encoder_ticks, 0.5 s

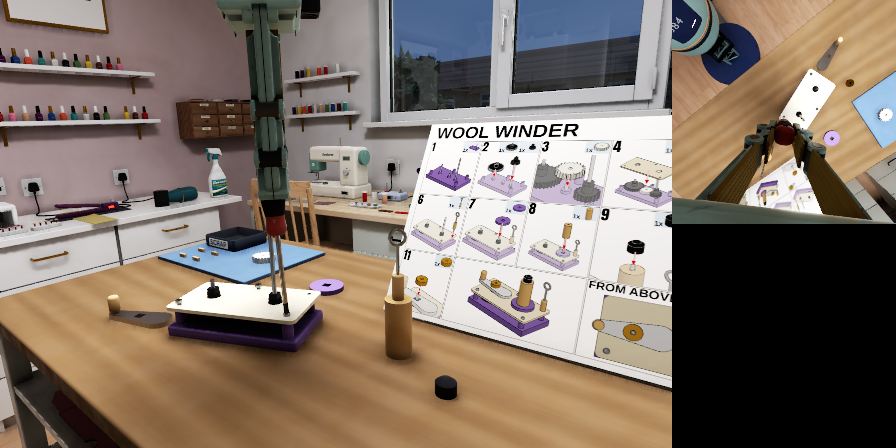R joints -1 22 125 0 33 -124, 604 16 217, 0 0 -100, 81 58 0, 31. Torso joints 160. Base. Camera 208 -296 270, 84 49 -22, 50 -87 -4
2031,2295,3474,2054,2426,633,31,160,0,0,2048

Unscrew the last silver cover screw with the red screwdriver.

2032,2295,3477,2047,2419,138,0,160,0,0,2048
